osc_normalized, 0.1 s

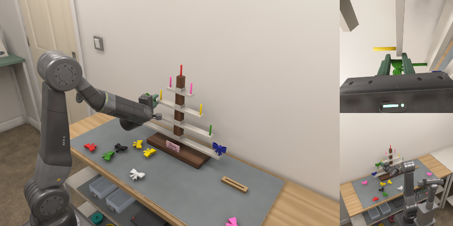R 650 30 254, 97 26 -1, 0 -6 -100, 26. Base. Camera -160 -703 773, 69 55 -48, 63 -78 2

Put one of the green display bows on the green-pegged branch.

[-0.003, -0.004, -0.009, 0.000, 0.000, 0.000, 0.64, 0.000, 0.000, 0.000]
